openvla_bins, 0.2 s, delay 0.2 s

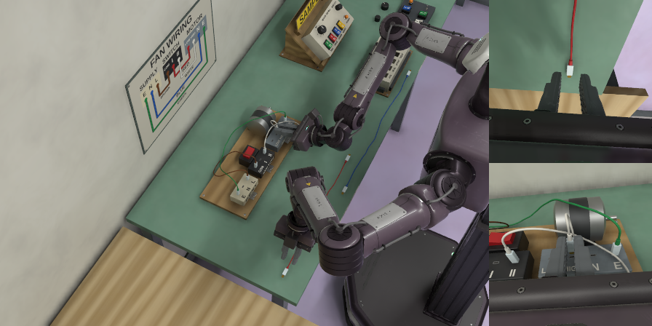R 113 -109 1990, -81 -17 55, 48 -73 48, 8. L 128 265 1761, -14 77 62, 87 39 -29, 22. Base. Camera 1667, -2 -56 -83

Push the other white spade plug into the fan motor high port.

128 130 131 128 128 127 11 128 128 128 128 128 128 52 128 128 128
